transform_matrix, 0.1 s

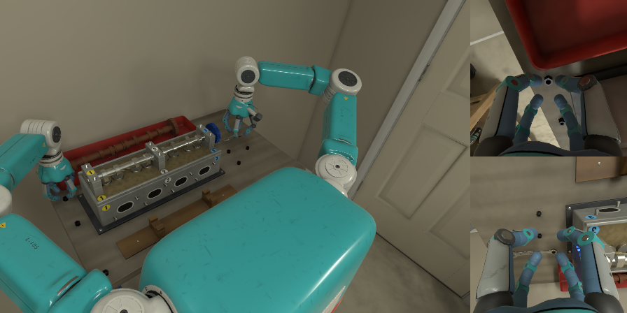R 426 -309 160, 0 0 -100, 80 59 0, 39, tips 0 -29 123, 25 0 123, 0 24 124, -23 0 123. L 595 215 36, 0 0 -100, 45 -89 0, 29, tips 0 21 123, 21 0 123, 0 -21 123, -21 0 123. Base. Camera -132 300 732, 52 -57 -64, -66 -74 12
right matrix: -0.595 0.804 0.004 0.426 0.804 0.595 -0.002 -0.309 -0.004 0.002 -1.000 0.160; gripper: 0.039; thumb: 0.000 -0.029 0.123; index: 0.025 0.000 0.123; middle: 0.000 0.024 0.124; ring: -0.023 0.000 0.123
left matrix: 0.895 0.446 0.003 0.595 0.446 -0.895 0.000 0.215 0.003 0.002 -1.000 0.036; gripper: 0.029; thumb: 0.000 0.021 0.123; index: 0.021 0.000 0.123; middle: 0.000 -0.021 0.123; ring: -0.021 0.000 0.123
base: 0.000 0.000 0.000

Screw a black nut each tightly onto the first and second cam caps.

right matrix: -0.629 0.777 0.003 0.422 0.777 0.629 -0.002 -0.324 -0.004 0.001 -1.000 0.113; gripper: 0.028; thumb: 0.000 -0.024 0.121; index: 0.014 0.000 0.120; middle: 0.000 0.013 0.121; ring: -0.013 0.000 0.120
left matrix: 0.895 0.446 0.002 0.595 0.446 -0.895 0.000 0.216 0.002 0.001 -1.000 0.035; gripper: 0.028
